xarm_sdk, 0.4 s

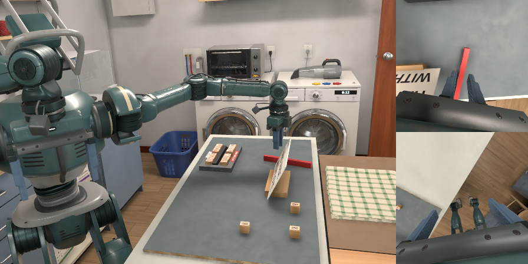R 479 -44 1174, 0 0 -100, 0 -100 0, 110. L 146 761 944, -1 -1 -100, -46 89 0, 24. Base. Camera 1118 -103 1456, -83 45 -33, 50 87 -7
right.set_servo_cartesian([478.7, -43.7, 1174.3, -180.0, 0.0, 0.0])
right.set_gripper_position(850)
left.set_servo_cartesian([146.0, 761.4, 944.0, -179.9, -0.6, -152.8])
left.set_gripper_position(185)
base.move(0.0, 0.0, 0.0)

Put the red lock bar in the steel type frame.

right.set_servo_cartesian([478.5, -43.9, 1174.4, -180.0, 0.0, 0.0])
left.set_servo_cartesian([146.6, 765.2, 943.6, -180.2, -0.2, -151.8])
base.move(-0.1, 0.1, 0.0)
